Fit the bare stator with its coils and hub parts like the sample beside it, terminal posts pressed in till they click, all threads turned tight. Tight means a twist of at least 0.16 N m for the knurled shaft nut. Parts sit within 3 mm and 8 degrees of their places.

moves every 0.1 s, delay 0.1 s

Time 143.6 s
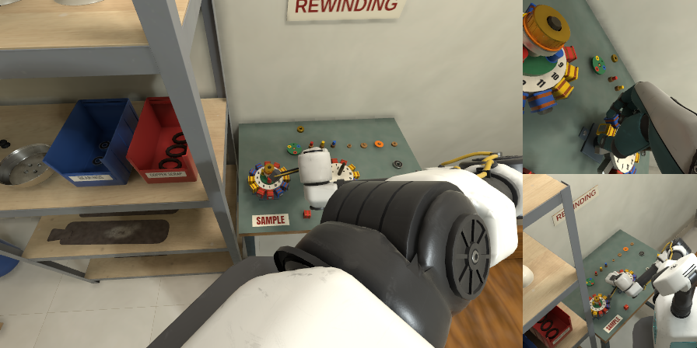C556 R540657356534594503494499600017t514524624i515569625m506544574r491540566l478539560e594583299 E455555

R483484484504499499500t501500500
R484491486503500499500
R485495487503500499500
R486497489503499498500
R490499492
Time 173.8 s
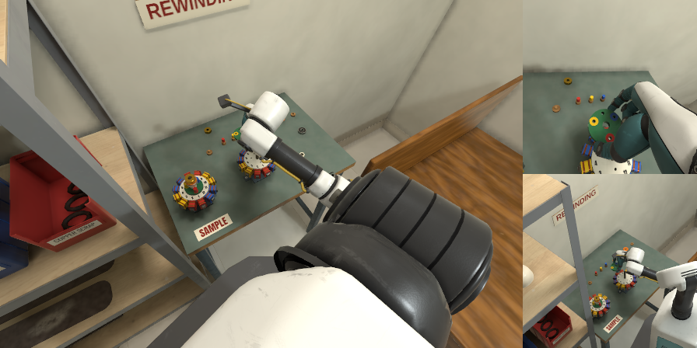C556 R490637378466594503507499600035t515512625i516579625m506546563r490543556l478542551e564615302 E455555

R523515486
R512512493
hold
R498500500499500499500t504531494
hold
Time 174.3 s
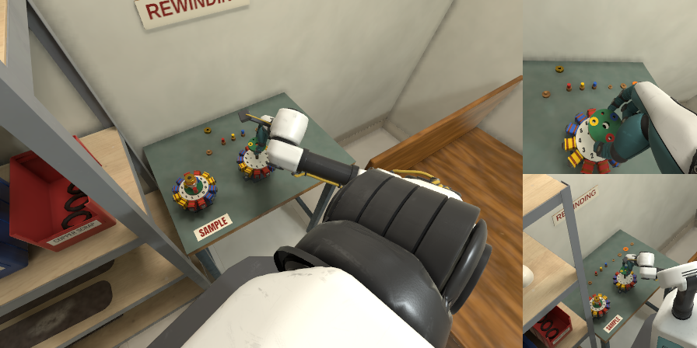C556 R496642375466594503507500600035t515512625i516579625m506546563r490543556l478542551e577606301 E455555

hold
hold
hold
hold
R498499500
hold
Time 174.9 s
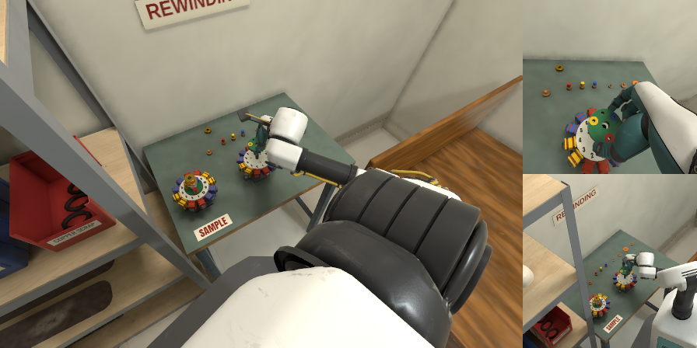C556 R496642375466594502507500600035t516512625i516579625m506546563r490543556l478542551e576606301 E455555

hold
R499501500500501500500
R499503500
R499504500
R498503500
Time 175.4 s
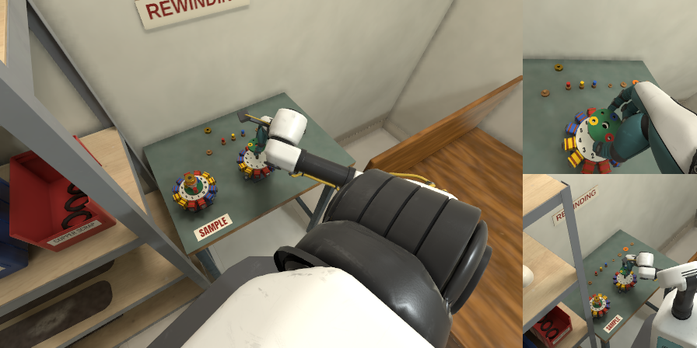C556 R496643375466594502508500600035t516512625i516579625m506546563r490543556l478542551e575607300 E455555

R498503500
R499503499
R499502499
hold
hold
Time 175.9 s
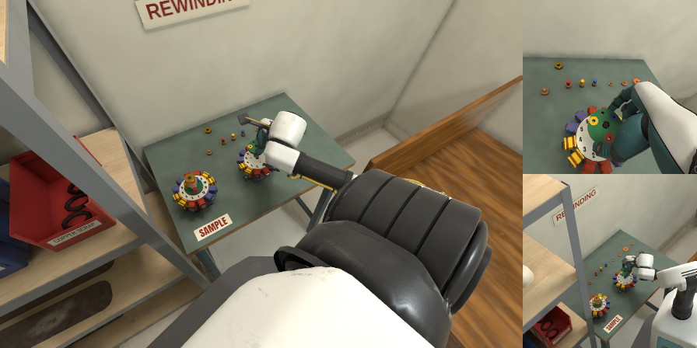C556 R496645375466594502508501600035t516512625i516579625m506546563r490543556l478542551e574609299 E455555

hold
R499503499
R499508499
R499511500
R499511500
R499510499
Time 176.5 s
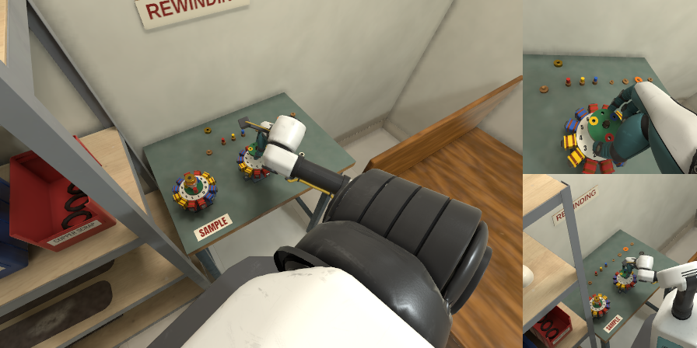C556 R496649375466594502508500600035t516512625i516579625m506546563r490543556l478542551e572613296 E455555

R499510499
R498510500
R499511500
R499511499
R499510499
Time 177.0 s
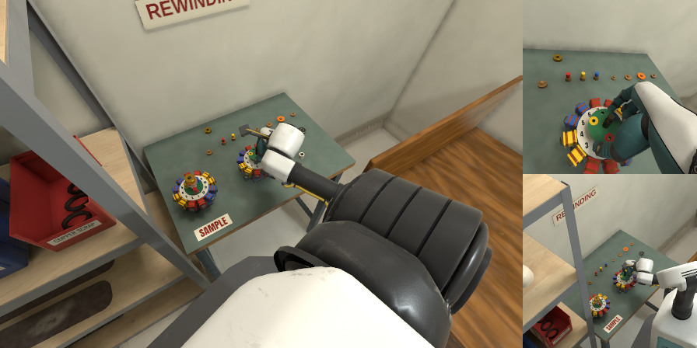C556 R496655375466594502508501600035t516512625i516579625m506546563r490543556l478542551e569616293 E455555

hold
hold
R499499500
hold
Rt501523496i501477496
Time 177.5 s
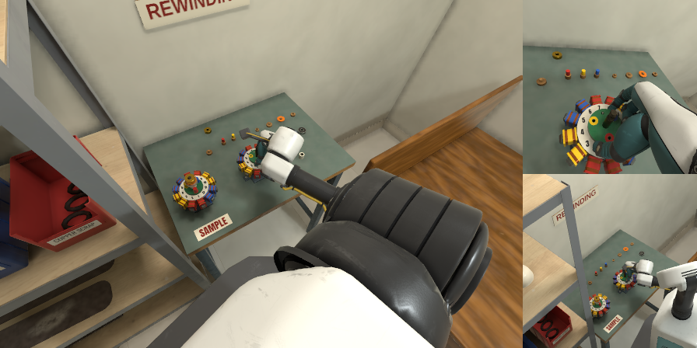C556 R496657375466594502508500600035t516512625i516579625m506546563r490543556l478542551e568618291 E455555

Rt500508499i500492499
R499500499t500499500i500501500
Rt500497500i501503500
R499498500t500495500i501505500
R499491500t499490500i500512500m500499505r500498504l500499504
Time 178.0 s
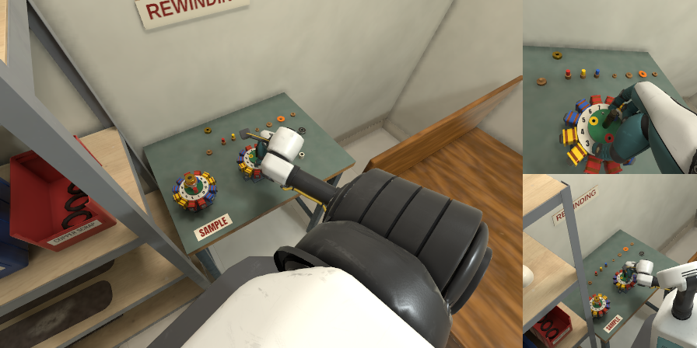C556 R496657375466594502508500600040t516509625i516582625m506546563r490543556l478542551e568618292 E455555

R497481500501500501500t498506500i499495500m500498512r500497511l501497509
R487468501501500506500t499512500i499489500
R475458505501499513500t500510500i500490500r500499506
R462460512501498518500t500510500i500488500
R456472520501496518500t500509500i500494500
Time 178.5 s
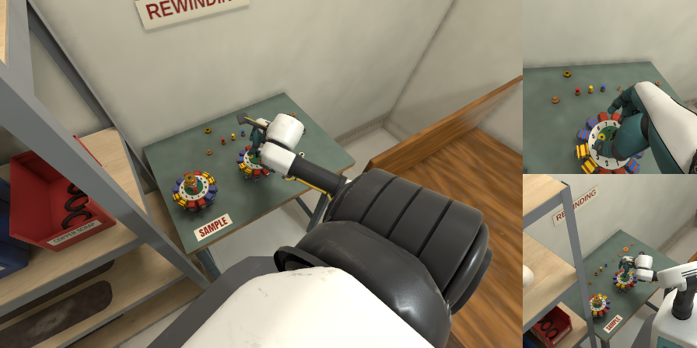C556 R486641378451587504507500600029t515516625i515576626m506543574r490540566l479539560e568614299 E455555

R454486529500492511500t500509500i500493500
R456497536500489501500t500500499i500496499
R463506538501486491500t501509498i502485497m500500498r500500499l500501499
R471514537503485482500t500504500i500496500m500501500r499500500l500501500
R478521535505484476500t501509498i501493498m500500499r500500499l500500499
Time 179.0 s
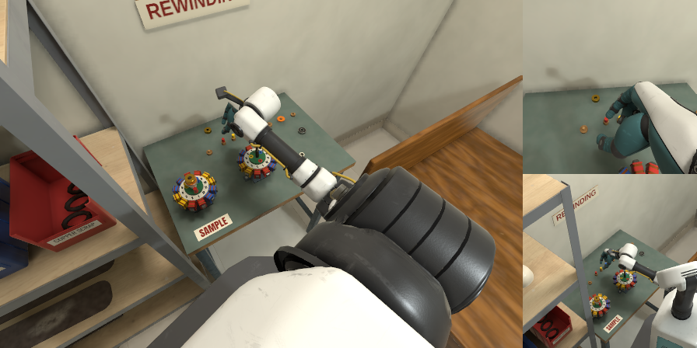C556 R468640394450587494489500599012t515526624i516563624m506543573r490540565l479539559e544620307 E455555

R482528532507483473500t500500501i499505501m500500501r500500501l500500501
R487535528508483474500
R491541524509484476500
R496540516508488482500
R499535508505493489500
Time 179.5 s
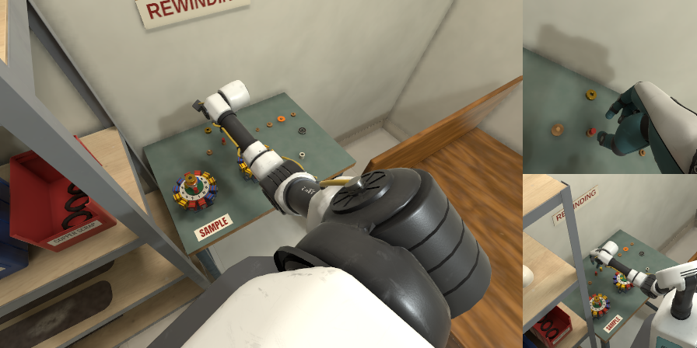C556 R461658409493600497460500592012t515528625i515566625m506544574r490540566l479539560e512614316 E455555

R502522502503497494500
R502508500
hold
hold
hold
hold
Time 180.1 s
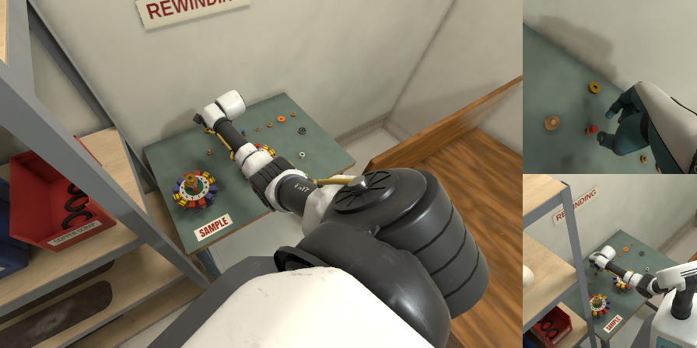C556 R462666411500600500456500590012t515527625i515566625m506544574r490540566l479539560e507612317 E455555

R501499498
hold
R501498498
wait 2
R499506498
R499514498
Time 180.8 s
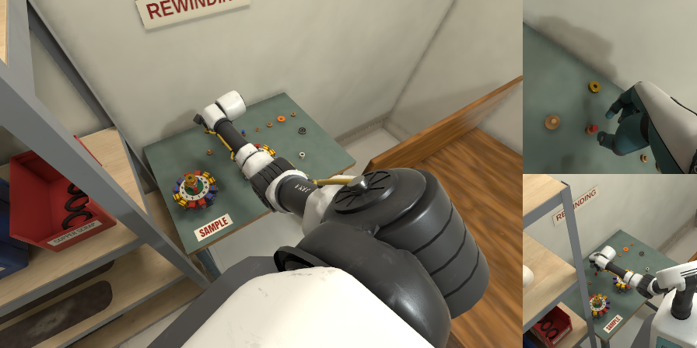C556 R462667411500600500456500590012t515527625i515566625m506544574r490540566l479539560e506612317 E455555

R498517498
R499513498t500502500
R500508498t500506498i500496499m500500499r500500499l500500499
R500504498t500506500i500496500m499500500r500500499l501500500
R500501499m500500501r500500499
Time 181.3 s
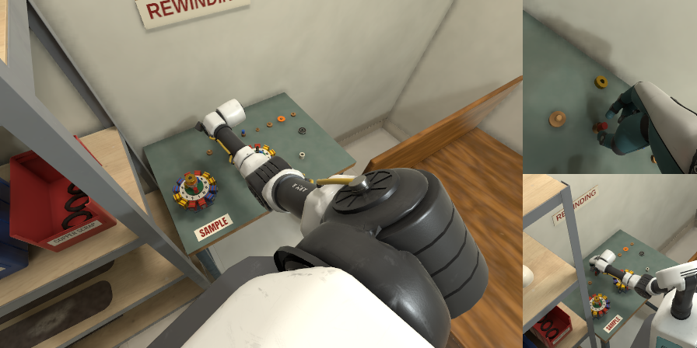C556 R462675411500600500456500590008t515531624i515564625m506544574r490540566l478539559e505611317 E455555

R500499499i500498501m500500501r500500501
Rt499504500i500496500
R500499498t499505500i500495500
Rt500505500i501495500
R500498498t501503499i501497499r500500499
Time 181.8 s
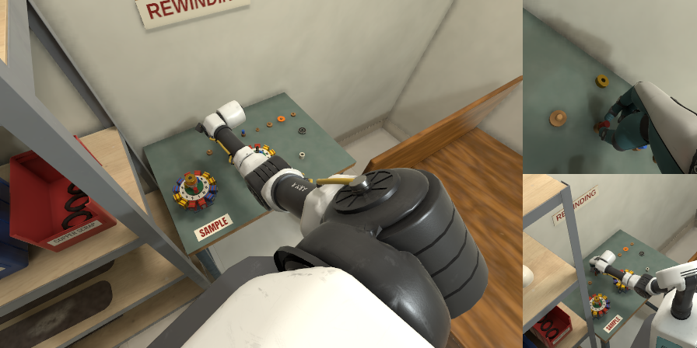C556 R461675411500600500456500590001t515535625i516560626m506544575r490540567l479539560e504611317 E455555

R500496499t501508497i501493497m500500498r500500498l500500498
R500493499t502513495i502488495m500500497r500500497
R500486499t502515494i502487495r500500497l500500497
R503481497500501500500m500500497r500500497
R515475489498509501500t502514495m500500497r500500497l501500497
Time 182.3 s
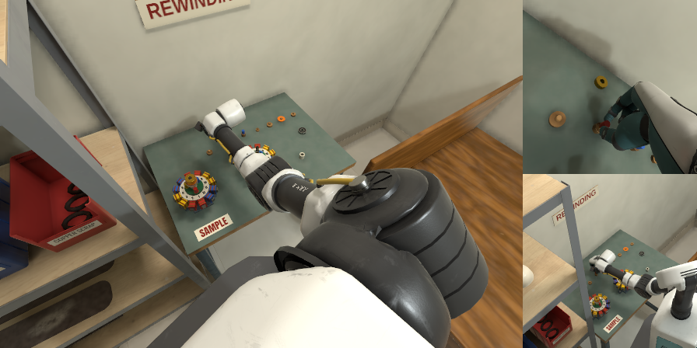C556 R461672411500600500456500590000t515537624i516558625m506544572r490540563l479539557e506612317 E455555

R528472480496518501500i502487495m500500497r500500497
R535470473495525503500m500500497r500500497l501501498
R537467471496528506500m500500497r500500497l500500498
R537467470498529508500
R538468471499529507500m500500497r500501498l500500498
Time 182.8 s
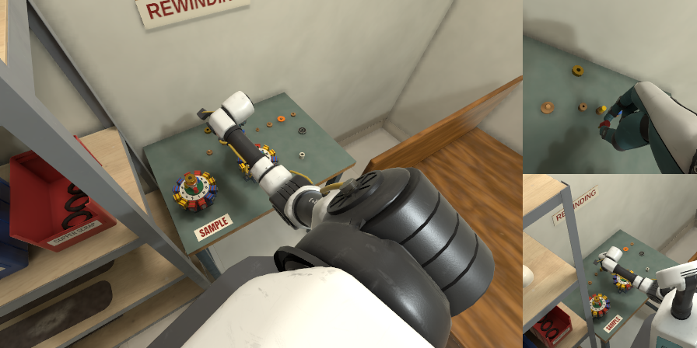C556 R476657400492600496492504600000t515537624i516558625m506544567r490540559l479540554e525622307 E455555

R540471472501526503500
R542474474503523499500
R543480473503519494500m500501497r499501499l500501499
R541486470501515490500
R526496463499515491500
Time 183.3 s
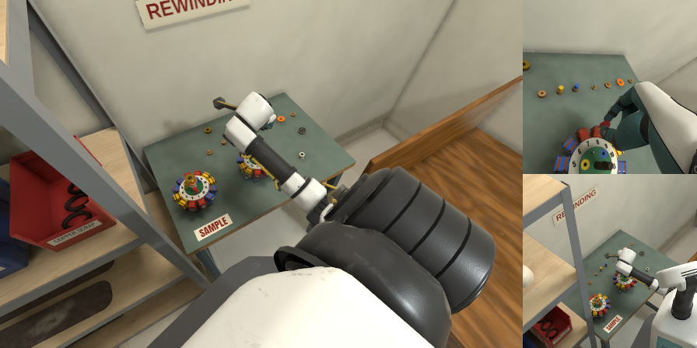C556 R496645387490599504531500595000t515537624i516558625m506544565r490541558l479540552e540624302 E455555

R509504457497515494500r500501499l500501499
R493511466496514497500
R485514482497512498500
R486511493498508499500
hold
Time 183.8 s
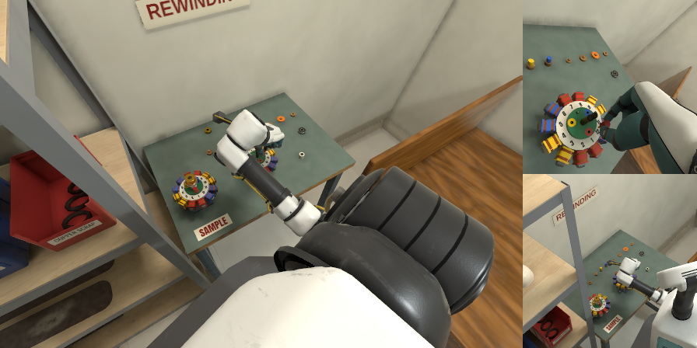C556 R499649371500600501555499584000t515537624i516558625m506545563r490542556l478542551e531630290 E455555

R499500500
hold
hold
R498501498501500498500
R497503498502500497500
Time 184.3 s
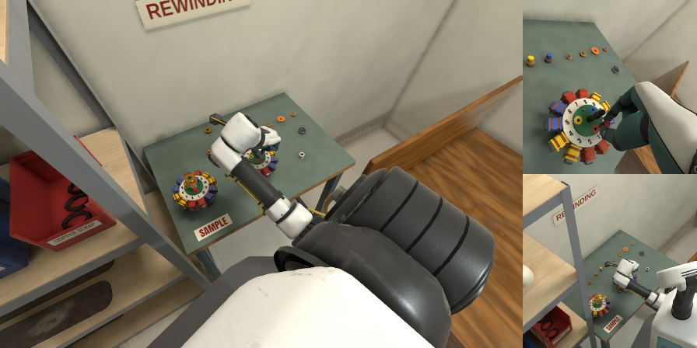C556 R499649370500600500556499583000t515537624i516558625m506545563r490542556l478542551e529630289 E455555

R498504498502500497500
R499503498
R500503499
R500503499
hold
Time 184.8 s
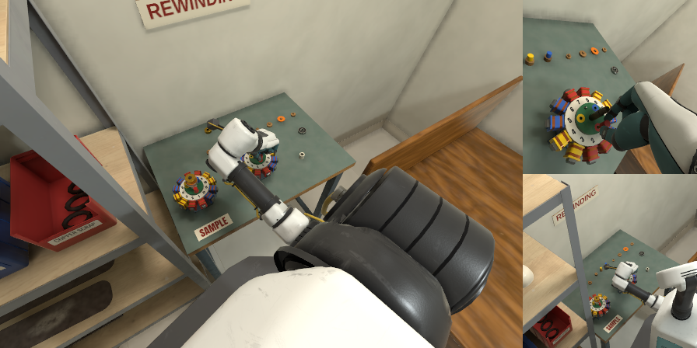C556 R499652370504600502556496583000t515537624i516558625m506545563r490542556l478542551e528631287 E455555

hold
hold
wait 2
R499498500
R498498500
hold
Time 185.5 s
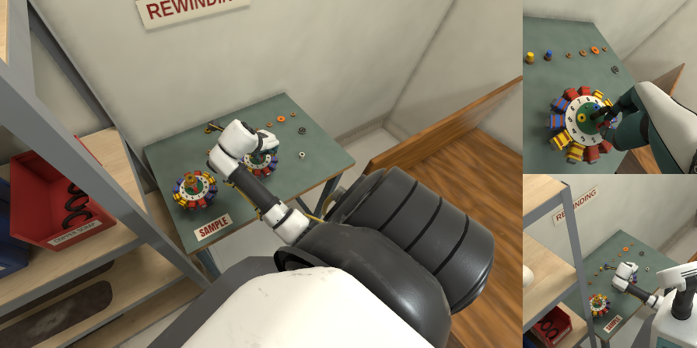C556 R498652370504600502556496583000t515537624i516558625m506545563r490542556l478542551e528631287 E455555

hold
hold
R500502499t503517494i502484494r500501500
R500506499t505528488i505474488m500500501l500500501
R499508499t506534483i507468483
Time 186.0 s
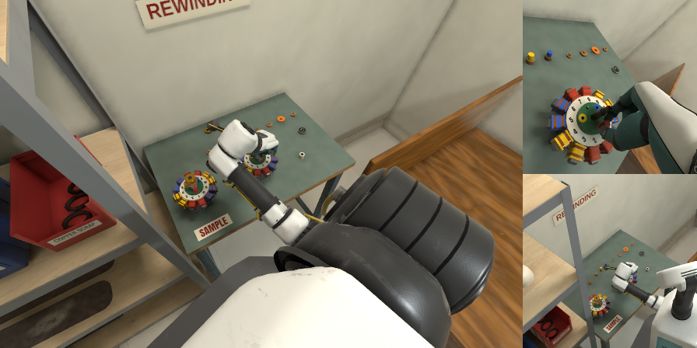C556 R498653370504600502556496583000t515537624i516558625m506545563r490542556l478542551e528631287 E455555

R499507499
R499509499l500500499
R499512500m500500499
R499515500
R500517500t505533483
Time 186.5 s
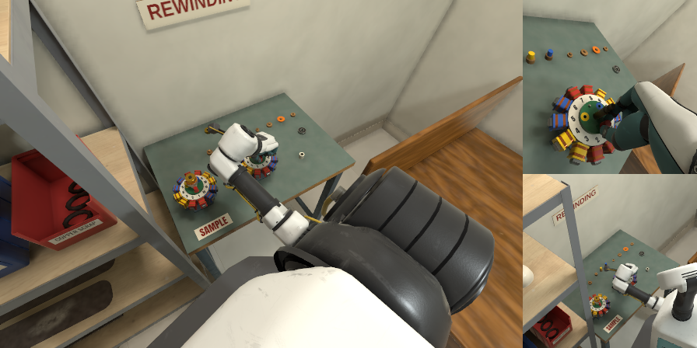C556 R498655371503600504556495583000t515538624i516558625m507545563r490543556l478542551e528631287 E455555

R500516500
hold
hold
hold
R501507499
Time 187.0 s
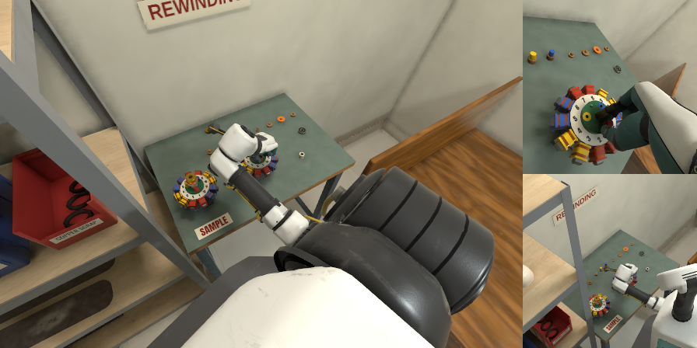C556 R498656372503600504556495583000t514539623i516558625m507545562r490543556l478542551e528631288 E455555

R501500499
R501495499
R501493499
R500493499
hold
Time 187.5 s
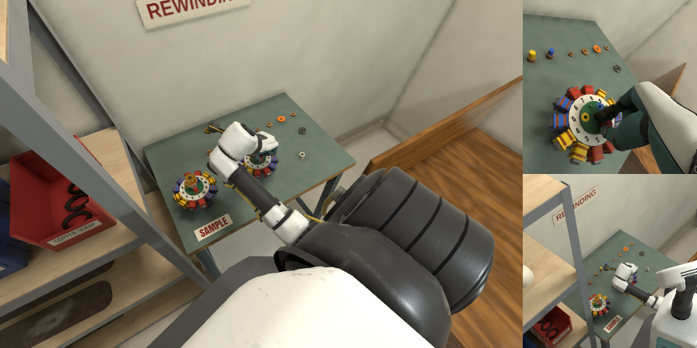C556 R498654370504600502556496583000t514538623i516558625m507545562r490543556l478542551e528631286 E455555

Rt504526488i505474487r500501499
Rt503519493i503481493m500500499l500501499
R499499499t502513495i502486495
R500502499t502511496i502488496l501500500
R500505499t502510497i502489496m500500501
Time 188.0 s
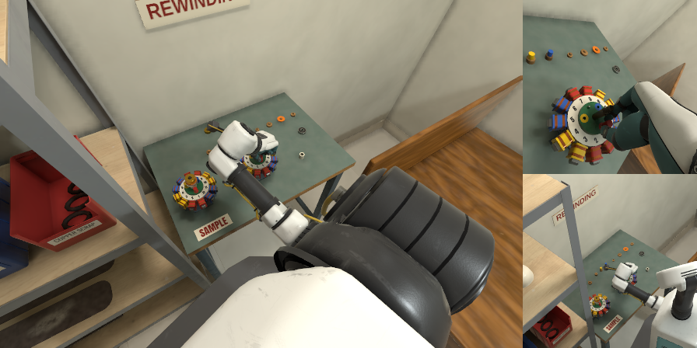C556 R498654370504600502556496583000t514538624i516559625m507545562r490544555l478542550e528631286 E455555

R500503500t502509497i502490496
R499500500t501511497
Rt501513496i501490497
Rt501510497i501492498
R499500499
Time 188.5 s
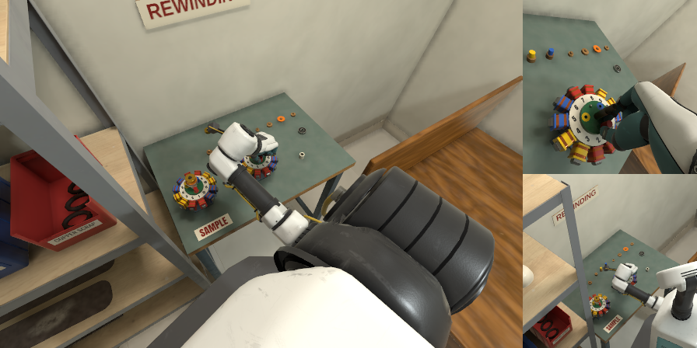C556 R498655371504600502556496583000t514537624i516559625m507545563r490544555l478542550e528631286 E455555

R499500498t502511497i502490497
Rt502513496i502488496
R500500498t502514495i502487495
R501500498t502515494i502485494
Rt502517494i503483494
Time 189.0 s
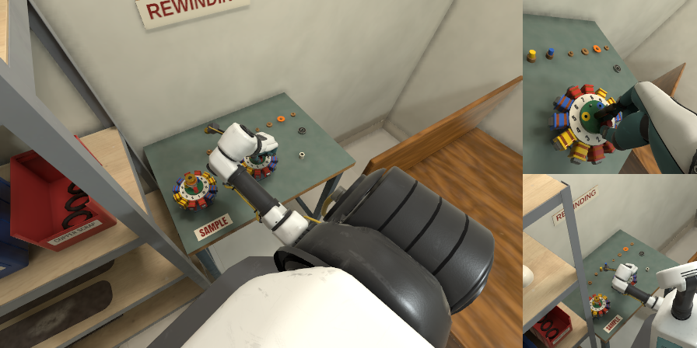C556 R498655370504600503556496583000t515538624i516559625m507545563r490544555l478542550e528631286 E455555

R501500499i502484494
R501499500t501516494i502484494
hold
R501500500
R500500501
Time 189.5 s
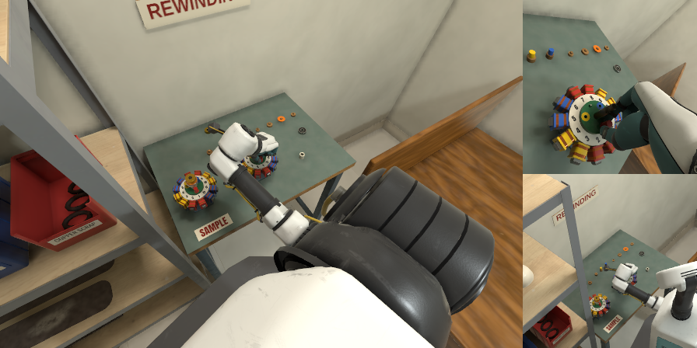C556 R498655370503600502556496583000t515537624i516558625m507545563r490544555l478542550e529631286 E455555

hold
R500500499
hold
R500499499
R500498499t501513496i502489496
Rt500504499i500496499
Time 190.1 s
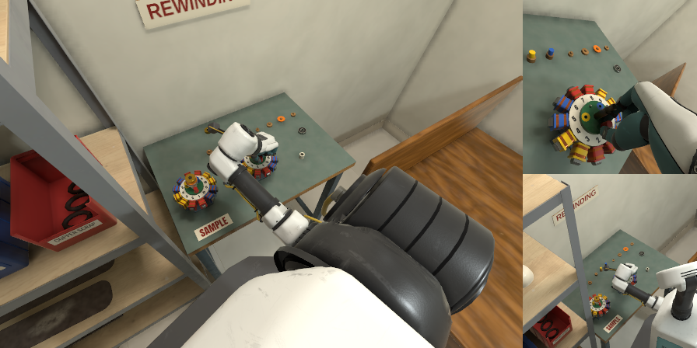C556 R498655370503600502556496583000t514537624i516558625m507545563r490544555l478542550e528631286 E455555

R500499499t500499500i500501500
Rt500497500i499503500
Rt500496500i499505500
R501496499499500501500
R501494500498500502500t501505500i501496500m500498512r500496511l501497509
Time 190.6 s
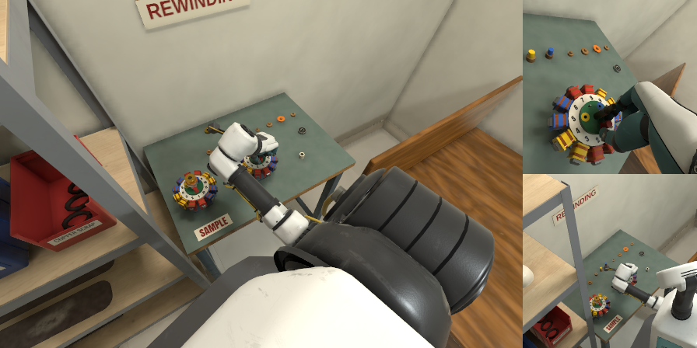C556 R498655370503600502556497583006t514532624i515563625m507545563r490544555l478542550e529631287 E455555

Rt501506500i501495500
hold
R499499500t501500500i500495500l500500503
Rt501506498i500495498m499501500
Rt502513496i502489496m500500497r500500498l500501498
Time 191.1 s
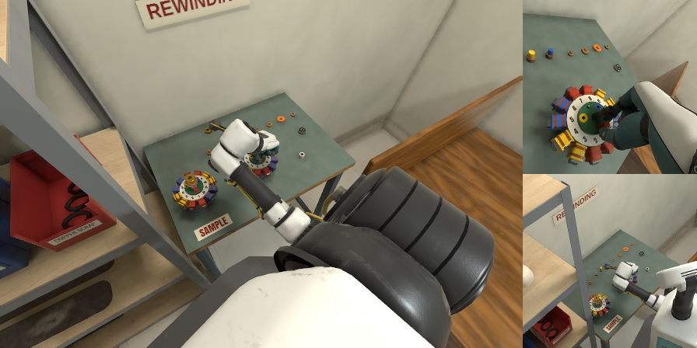C556 R499654371502600500556499583001t515534625i516557626m506543574r490540566l479539560e529631288 E455555

Rt502520493i503485494r500500497
Rt502520493m500500497
Ri502485494m500500497r500500497l501500498
Rt504523491i503481492m500500497r500500497l501500498
R499502499t506533484i505471484m500500497l500500498
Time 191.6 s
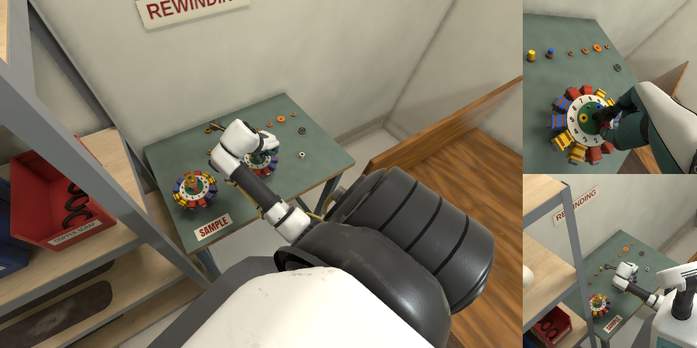C556 R499654371502600500556499583000t513536624i518557625m506543570r490540562l479540556e529631288 E455555

R499505499t507536482i505468482m500500497r500500497l500500498
R499507500i502469482m500500497l500500498
R500509499t513535482m500500497r500500497l500501498
R501511499i505470483m500500497l500501498
R501514498t516535482r500501498l500501498
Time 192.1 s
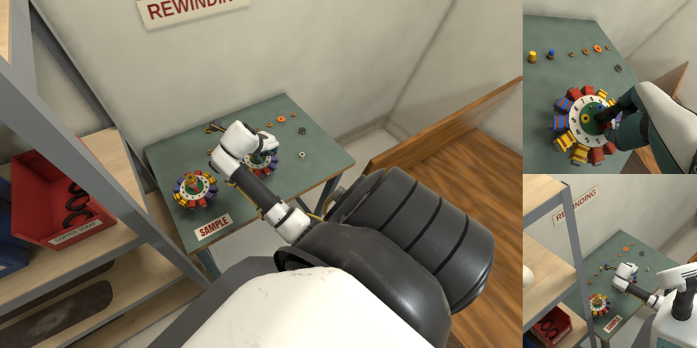C556 R498655372501600502556498583000t507538623i517555624m506544565r490540558l479541553e529631288 E455555

R501517498t512535483m500501498l500501498
R500517498
R499517497r499501499
Rt510515492i504478487
Rt509509496i503486493r499502499
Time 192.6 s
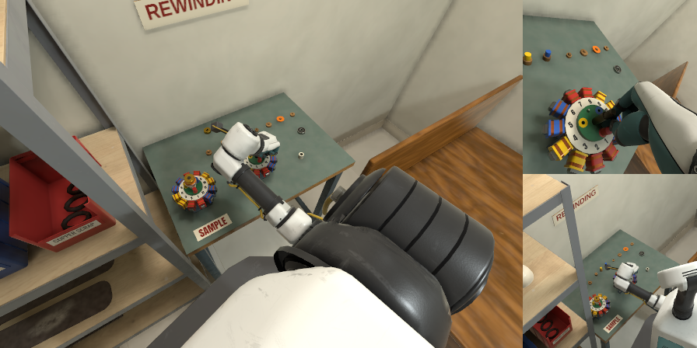C556 R499657372502600503556496583000t509555617i518545620m507545563r490541557l478542551e529631287 E455555

Rt508504498i501491496m500499501r500502500l500500501
Rt508502500i501493497r500501501
R495515493496499500500t508495502i500499499m500499503r500500502l501499502
Rt506482506i497509502m500499503r500499504l501499503
Rt506473508i496518505m500499506r500498507l500499504
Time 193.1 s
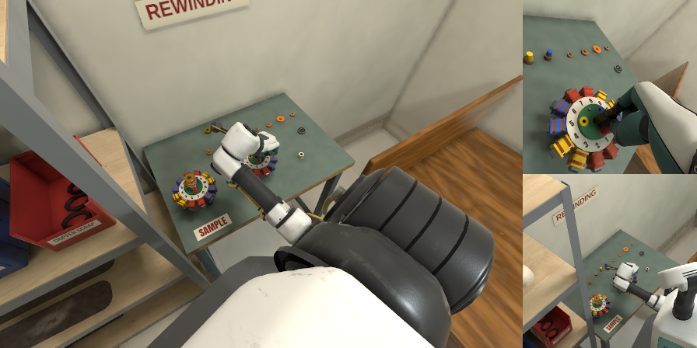C556 R498657373502600503556497583000t509556616i519547620m506545564r490542558l478541553e529631288 E455555

Rt507470509i497520505m500499510l500499503
Rt509465510i496523506r500499505
Rt511460510i495525506r500500502l500500502
Rt512454509i497519506r500500502l500500502
Rt514449508i497520506
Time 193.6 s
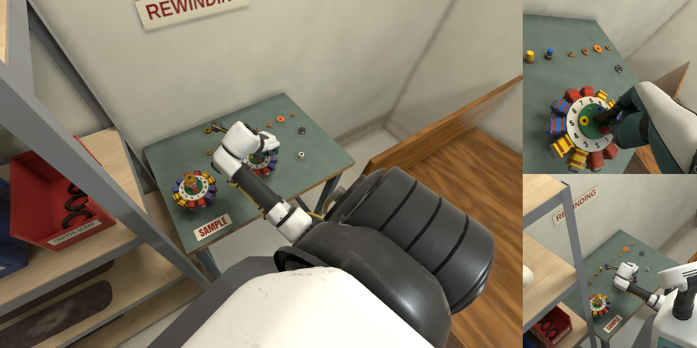C556 R499656373501600502555497583000t508552616i518551621m507544573r490540565l478540557e529631288 E455555

Rt517446507i497523506
Rt520449506i496525506l501500501
Rt518465501i496523504
Rt498512500i497520503
Rt491525501l500499501
